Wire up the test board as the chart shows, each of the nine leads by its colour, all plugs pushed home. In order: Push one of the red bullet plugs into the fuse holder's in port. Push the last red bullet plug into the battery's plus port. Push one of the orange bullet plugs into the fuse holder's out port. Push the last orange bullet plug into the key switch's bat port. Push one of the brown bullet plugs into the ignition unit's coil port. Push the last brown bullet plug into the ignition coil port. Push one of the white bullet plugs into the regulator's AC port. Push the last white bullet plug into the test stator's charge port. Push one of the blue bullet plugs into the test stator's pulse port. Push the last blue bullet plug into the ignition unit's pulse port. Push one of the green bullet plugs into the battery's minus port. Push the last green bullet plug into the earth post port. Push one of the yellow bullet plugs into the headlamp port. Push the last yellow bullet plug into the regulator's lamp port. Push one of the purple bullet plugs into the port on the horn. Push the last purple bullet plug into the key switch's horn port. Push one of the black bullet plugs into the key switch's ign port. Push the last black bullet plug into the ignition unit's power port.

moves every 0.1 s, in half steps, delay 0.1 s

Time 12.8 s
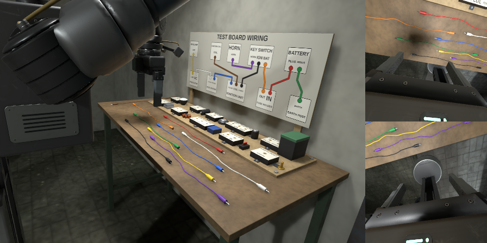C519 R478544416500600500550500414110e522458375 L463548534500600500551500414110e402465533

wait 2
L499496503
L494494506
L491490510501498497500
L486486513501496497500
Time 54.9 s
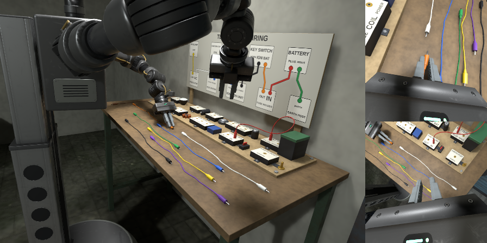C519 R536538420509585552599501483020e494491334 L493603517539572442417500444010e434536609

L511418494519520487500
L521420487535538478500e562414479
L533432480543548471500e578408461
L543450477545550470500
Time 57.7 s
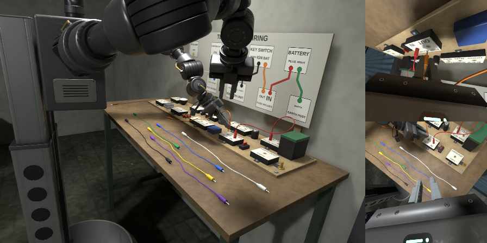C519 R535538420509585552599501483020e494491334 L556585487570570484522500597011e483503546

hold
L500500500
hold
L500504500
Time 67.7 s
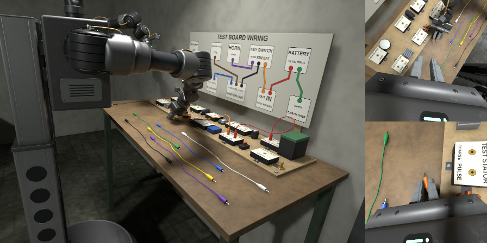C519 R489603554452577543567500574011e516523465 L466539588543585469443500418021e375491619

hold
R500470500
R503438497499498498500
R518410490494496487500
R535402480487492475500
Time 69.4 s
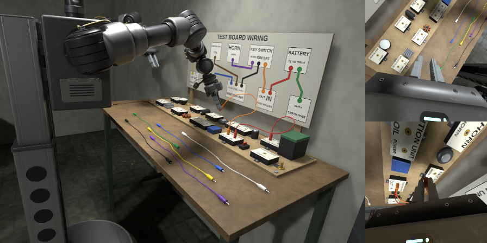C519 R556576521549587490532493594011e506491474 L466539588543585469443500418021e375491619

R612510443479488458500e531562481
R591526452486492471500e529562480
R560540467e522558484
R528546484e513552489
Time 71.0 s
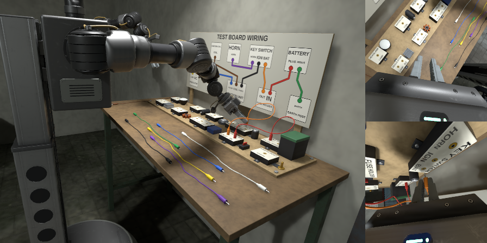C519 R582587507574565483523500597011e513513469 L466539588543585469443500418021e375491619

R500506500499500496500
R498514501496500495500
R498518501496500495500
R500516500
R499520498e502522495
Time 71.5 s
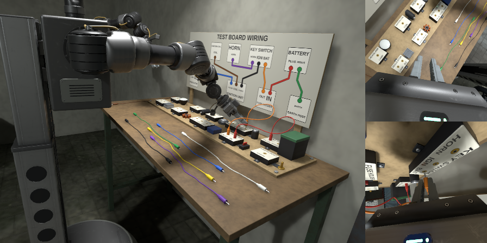C519 R582589507576563482523501597011e512516470 L466539588543585469443500418021e375491619

R499522498e504526492
R501526497e504522492
R501526497e499516498
R501526497
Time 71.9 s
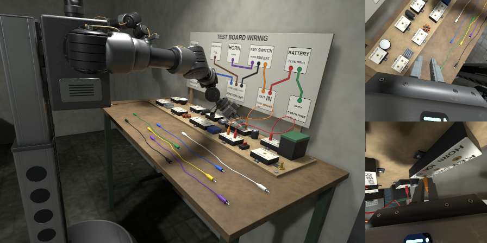C519 R582592507577561482523501597011e512520470 L465539588543585469443500418021e375491619

R502524499
R500512500
R499506498
hold
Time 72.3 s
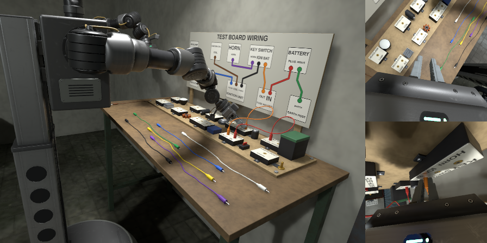C519 R582593507577561482523501597011e511521470 L465539587543585469443500418021e375491619

hold
hold
R499506498501500502510
R499506498501500502509
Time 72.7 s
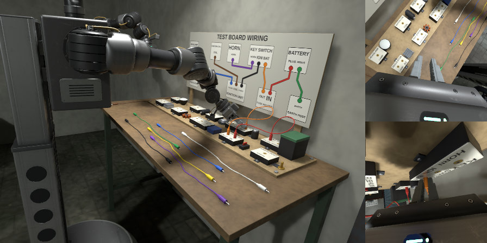C519 R582593507577561482523501597011e512520470 L465539588543585469443500418021e375491619

hold
hold
R498496501 L501502504
R479476505 L510510528500496500500
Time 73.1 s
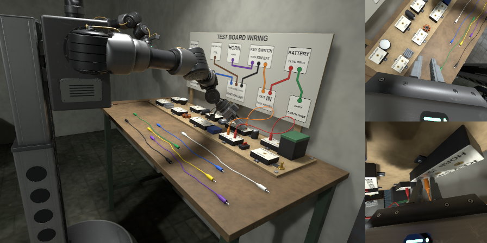C519 R582594507577562482522500597020e512521470 L466539588543585469443500418021e375491619

R453452512501502502500 L517520557501490497500
R436424518511510509500e502430499 L527532590501476496500e496510501
R428408518522520516500e498402501 L532540612499460492500e492526503
R429396507534530524500e498376488 L536544623501452489500e491530505
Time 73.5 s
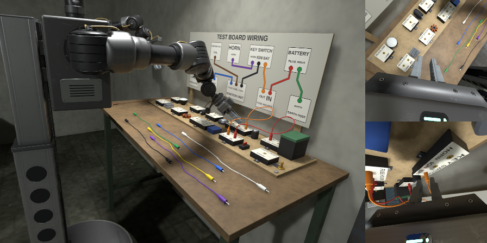C519 R576587509575563482523500597020e513512470 L468542596546584472447500415021e375493619

R432398492541540533500e502366463 L536546625501448491500
R443410456546544535500e520366421 L538542624501446491500
R452430421546544535500e533376379 L539542622503448490500
R459446393546544537500e539390341 L540544624502446489500
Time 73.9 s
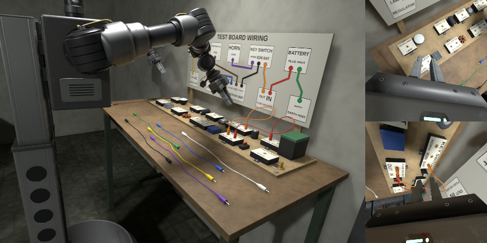C519 R560565508556582487550480584020e514486462 L476552625558581492483502401021e375498620

R462456384546544537500e541424317 L538542622502446489500
R466462381546542537500e539462299 L538542622503448490500
R466464383546542537500e527492288 L538544622501448491500
R468464382546542537500 L536556619501446489500
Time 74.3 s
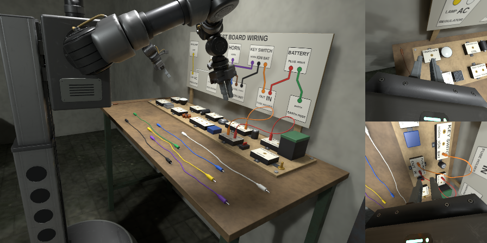C519 R552554485532595503578472556020e523469426 L484562651562577515521503402021e382501621

R469464384546542535500 L535566609502448489500
R468464386546542535500 L527578586503458490500
R468462386546542535500 L518588566502468493500
R468464386543538534500 L510580541501480496500
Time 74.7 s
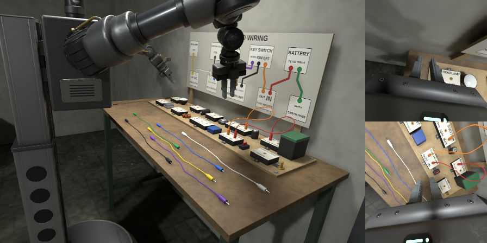C519 R546547461512595529596481521020e523475381 L491575674558573537553501415021e396509621

R469466390539534529500 L506562519e532532493
R472470406528524520500 L502540506
R477478427515512512500 L501524502
R487488462 L501516502
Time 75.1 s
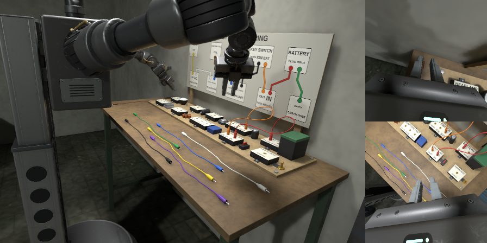C519 R541541440505586550600497495020e509488348 L492588679555572542560500420021e404516620

R497496491 L503510501
R500500500 L501506502
hold
hold
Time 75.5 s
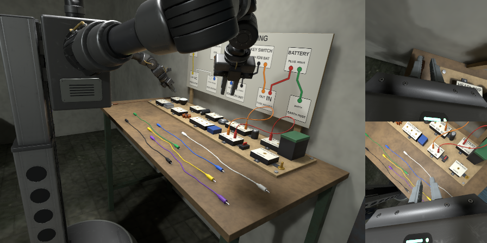C519 R539538433503585553600501492020e505491344 L492591679556572542560500420021e404517619

hold
hold
hold
R501500502
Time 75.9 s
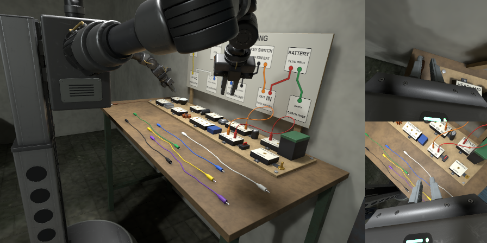C519 R539538433503585553600501493020e505491344 L492591679556572542560500420021e404517619

R503500501
hold
R500500500
hold
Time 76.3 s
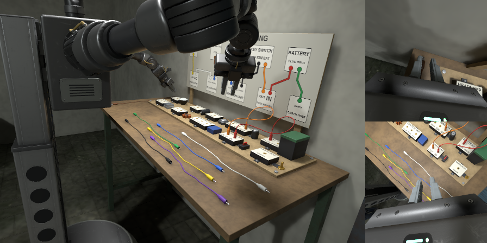C519 R539538433503585553600501493020e505490344 L492591679556572542560500420021e404517619

hold
L498520501
L496540499501498502500
L496544501
L498538501
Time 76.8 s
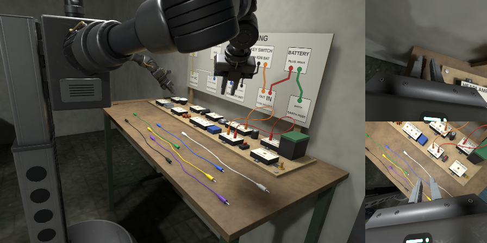C519 R539538433503585553600501493020e505490344 L492596679555572542561500421021e405520619

L498528501
L499520498
L499512498
L500506500
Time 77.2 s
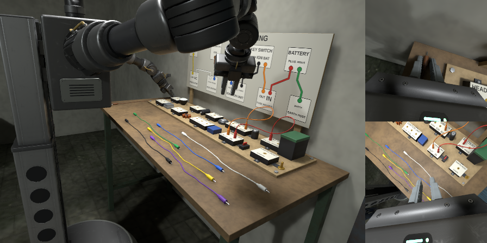C519 R539538433503585553600501493020e505490344 L491602679555572542561500421021e407524618

hold
hold
L500500500
hold
L500500500500500500479
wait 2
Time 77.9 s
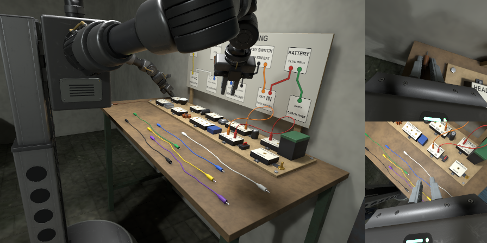C519 R539538433503585553600501493020e505490344 L491603680555572542561500421021e407524618

hold
hold
hold
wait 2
L494468496
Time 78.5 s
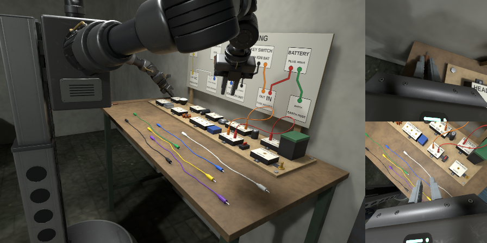C519 R539538433503585553600501493020e505490344 L491603680555572542561500421011e407524618

L489432491503502501500e467450514
L479402475508510506500
L471396453515520514500
L462414424522532522500
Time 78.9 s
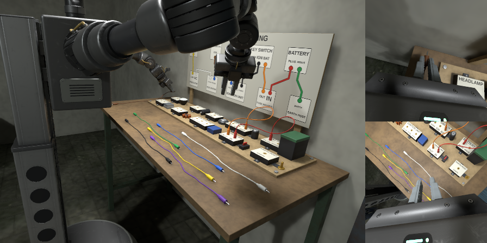C519 R539538434503585553600501493020e505490344 L489588676555572543557506418011e400516620

L455440399531544530500
L452466383537550534500
L454478378537550534500e453472499
L459484374538550536500
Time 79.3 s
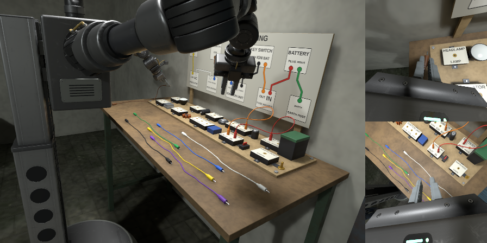C519 R539538433503585553600501493020e505490344 L481577658553573543531531410011e384507622

L467486372538550536500
L481488371538552536500
L497488374538552536500
L516492374538552538500e619446483
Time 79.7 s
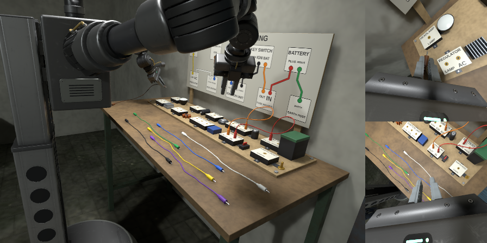C519 R539538433503585553600501493020e505490344 L474573628551574544482559422011e383502621

Re497494499 L533494375540552537500e661436464
L547496376539550535500e687436440
L555498376537548534500e699428407
L559500376537546534500e697418371
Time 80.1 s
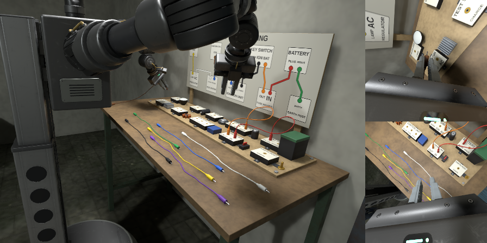C519 R539538433503585553600501492020e505490344 L482571602549574546442567454011e413491615

L562500379537546534500e678430346
L563502381537548534500e647446338
L564504385537550534500e617470346
L565506387537550534500e594478341
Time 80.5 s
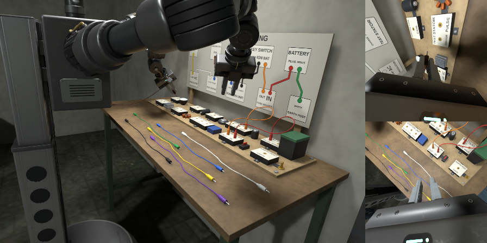C519 R539538433503585553600501492020e505490344 L495572577547573550417556496011e450476586

L565506387537550534500e572486346
L570504389539552533500e555500365
L574504390537552534500e542512382
L579504391536550532500
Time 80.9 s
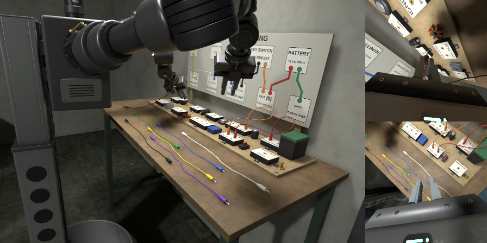C519 R539538433503585553600501493020e505490344 L510573554547571552413528541011e467474554

L580506394532544527500e529532399
L575518403524532519500
L566530416513520513500
L543542447506510504500
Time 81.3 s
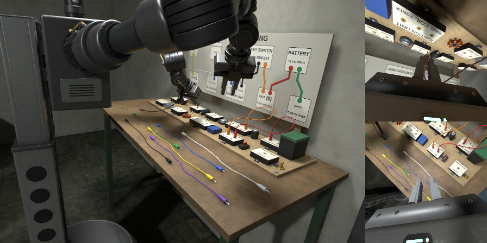C519 R539538433503585553600501493020e505490344 L525575534548569553424503565011e474481532

L521548474e514556480
L506540494e511546507
L501526502e508532510
L501512504e504516505
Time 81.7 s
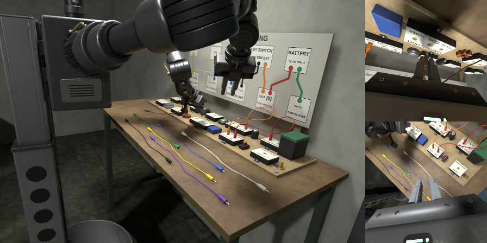C519 R539538433503585553600501493020e505490344 L531584527549569553427500568011e477492526

L500508500
hold
hold
hold
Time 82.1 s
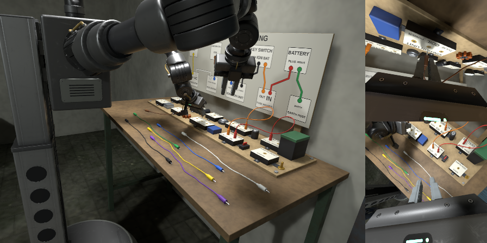C519 R539538433503585553600501493020e505490344 L531586527549569553427500568011e478494526

hold
hold
hold
hold
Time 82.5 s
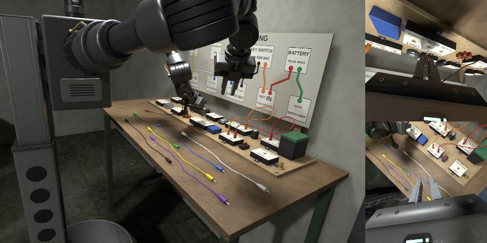C519 R539538433503585553600501493020e505490344 L531586527549569553427500568011e478494526

L499508503
L498516505501500502500
L499520504
L501520502
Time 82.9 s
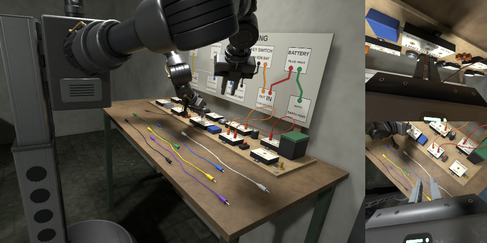C519 R539538433503585553600501493020e505490344 L531587527549569553427500568011e478495527

L500520500
L498522501e503526509
L498524501e503532516
L498526501e501528516
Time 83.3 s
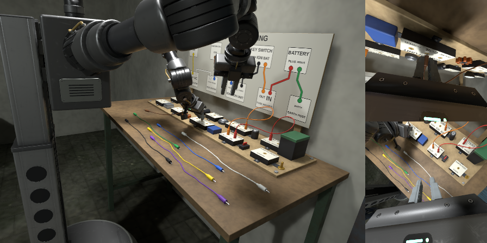C519 R539538433503585553600501493020e505490344 L531591527549569553427500568011e478499527

L499526503
L499520503
L499512503
L499508503
